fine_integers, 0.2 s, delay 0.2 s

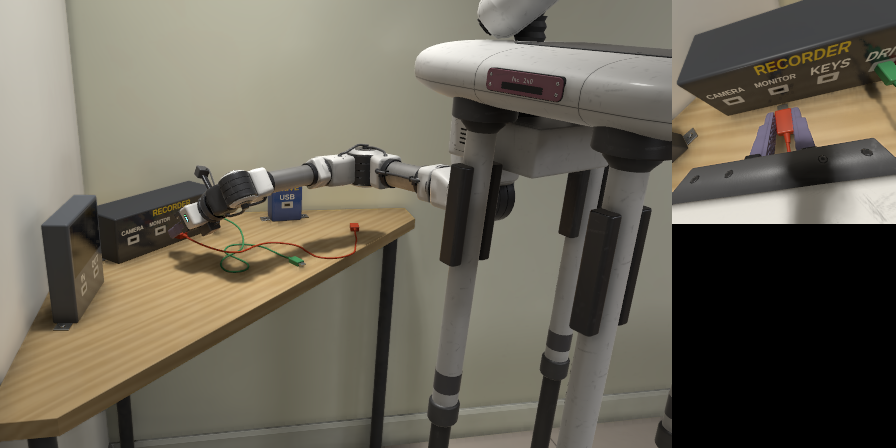R 711 457 60, 73 33 -60, 41 -91 -1, 22. Base. Camera -597 885 559, 79 -52 -33, -53 -84 4
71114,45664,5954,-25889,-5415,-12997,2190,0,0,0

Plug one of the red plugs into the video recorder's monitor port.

72586,46667,5443,-25851,-5426,-13001,0,13,7,1
